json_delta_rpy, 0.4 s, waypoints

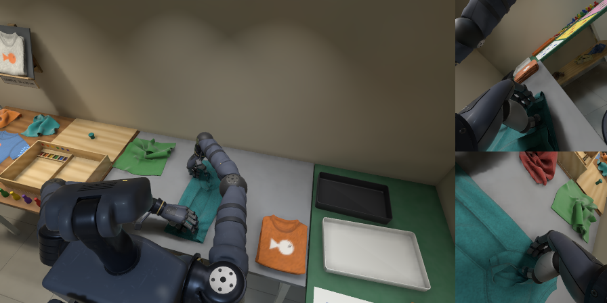R 612 58 35, 5 -34 -94, -14 93 -34, 29, tips 15 25 125, 21 68 125, 4 69 126, -13 69 122, -27 71 109. L 331 9 32, 1 -42 -91, -1 91 -42, 30, tips 15 -24 124, 21 -69 125, 4 -69 126, -13 -69 122, -27 -71 110. Base. Camera -108 -300 1020, 66 20 -72, 28 -96 -2

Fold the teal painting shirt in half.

{"right": {"position": {"x": -0.5, "y": 21.5, "z": 8.8}, "rotation": {"roll": 2.4, "pitch": 0.3, "yaw": -1.7}, "grip": 0.37, "thumb": {"thumb_x": 0.0, "thumb_y": -3.1, "thumb_z": 0.0}, "index": {"index_x": 0.0, "index_y": 4.1, "index_z": 0.0}, "middle": {"middle_x": 0.0, "middle_y": 3.1, "middle_z": 0.0}, "ring": {"ring_x": 0.0, "ring_y": 3.2, "ring_z": 0.0}, "little": {"little_x": 0.0, "little_y": 3.1, "little_z": 0.0}}, "left": {"position": {"x": -1.1, "y": 24.7, "z": 6.3}, "rotation": {"roll": 2.5, "pitch": 0.4, "yaw": 2.6}, "grip": 0.37, "thumb": {"thumb_x": 0.0, "thumb_y": 3.1, "thumb_z": 0.0}, "index": {"index_x": 0.0, "index_y": -3.2, "index_z": 0.0}, "middle": {"middle_x": 0.0, "middle_y": -3.0, "middle_z": -1.0}, "ring": {"ring_x": 0.0, "ring_y": -3.5, "ring_z": 0.0}, "little": {"little_x": 0.0, "little_y": -4.2, "little_z": 0.0}}, "base": {"forward": -0.1, "left": 0.0, "turn_left": 0.0}}
